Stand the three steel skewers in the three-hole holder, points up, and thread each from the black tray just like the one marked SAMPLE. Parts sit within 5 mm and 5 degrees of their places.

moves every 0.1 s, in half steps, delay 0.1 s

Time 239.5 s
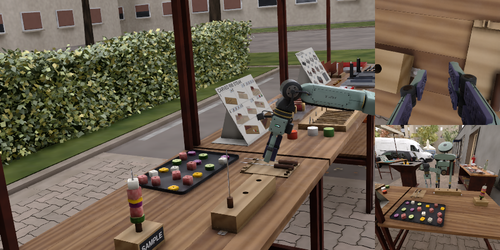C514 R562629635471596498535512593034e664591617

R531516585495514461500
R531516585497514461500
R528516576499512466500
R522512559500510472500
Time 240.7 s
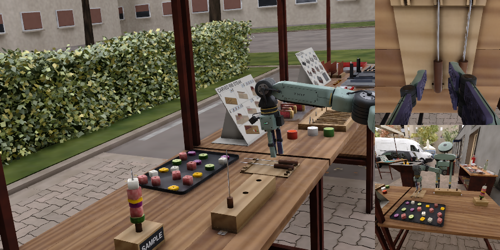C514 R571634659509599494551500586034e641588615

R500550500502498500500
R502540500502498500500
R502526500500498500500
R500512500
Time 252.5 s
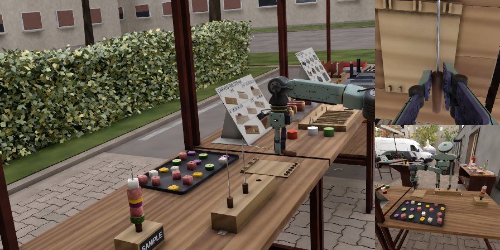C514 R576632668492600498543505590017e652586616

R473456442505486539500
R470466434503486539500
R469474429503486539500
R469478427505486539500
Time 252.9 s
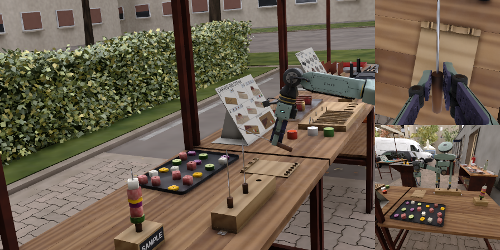C514 R570621655463593500530512595017e673586614

R471480428505486539500
R471482430503486537500
R471484430503486539500
R470488434503486537500
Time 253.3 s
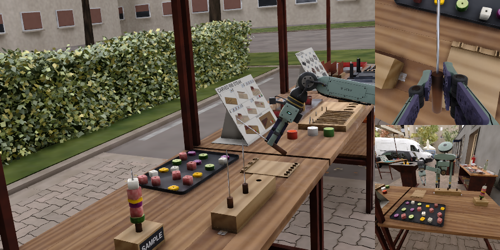C514 R564617640440580499518514597017e685595613

R472490434505486539500
R472490434505486539500
R474492434505486539500
R474494436505486537500
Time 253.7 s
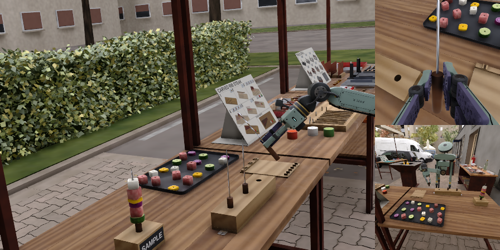C514 R559615626421561495505513599017e692608612

R474496436505486537500
R476498438505486539500
R478498439505486539500
R478500441505486537500
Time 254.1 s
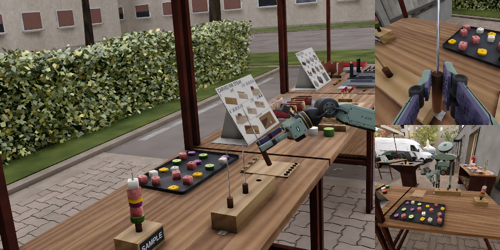C514 R554614613408538489492509599017e694625610

R477504445505486535500
R480510453506488533500
R488520468503490525500
R496524483502494516500
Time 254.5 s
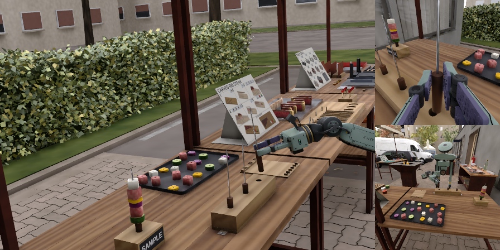C514 R550615604403518483483502598017e692639608

R499518496501496508500
hold
R500502500500500500500
hold
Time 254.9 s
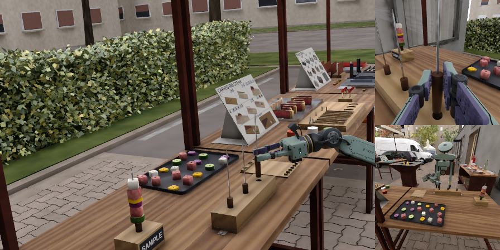C514 R549618602403511480479500598017e691648605

hold
R500508502
R500518502
R500526502
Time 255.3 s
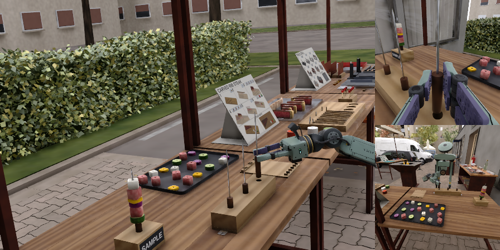C514 R549619602403511480480500598017e691649604

R500528500
R500540500
R500548500
R500546500
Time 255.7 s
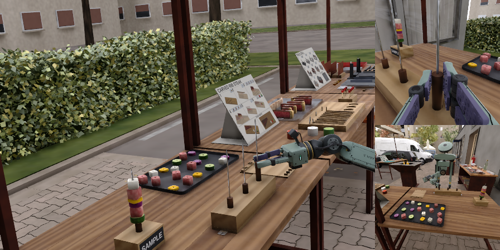C514 R549626602403510480480500598017e692655601

R500536500
R500520500
R500506500
hold
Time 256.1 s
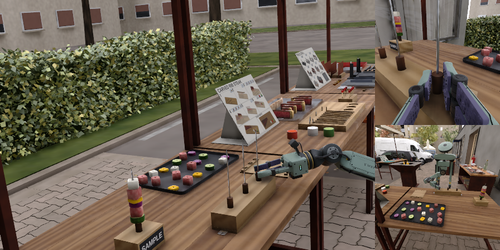C514 R549632602403510480480500598017e692659598

hold
R500502500500500500517
hold
hold
hold
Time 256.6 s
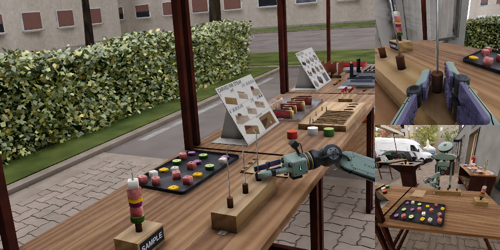C514 R549633602403510480480500598025e692659598

hold
hold
R514494502500502498500
R539486507499504494500
R554476517496508487500
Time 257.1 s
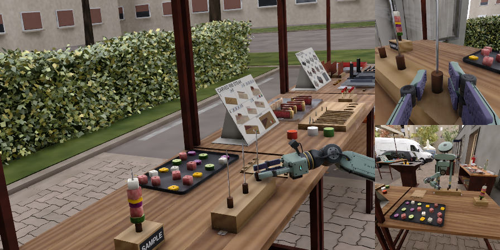C514 R551632602403511481481500598034e695657598

R553472529493516479500
R534476535492520473518
R509484536492522471500
R491490535490522468500
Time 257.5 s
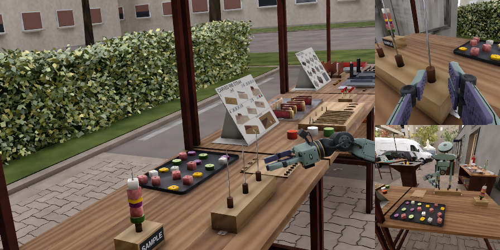C514 R560627608404526491493507599037e703638602

R483494534490522468500
R483494536492524471500
R485496536492526469500
R485498536492524469500
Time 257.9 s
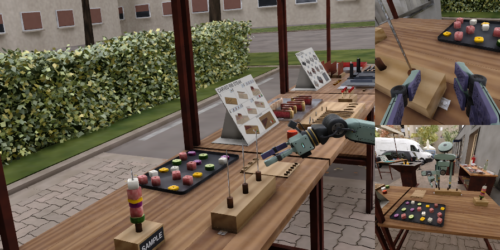C514 R557626615411546504511513598052e698617609

R485500536490524468500
R485504536490524470500
R485506534492524471500
R485508536492524469500
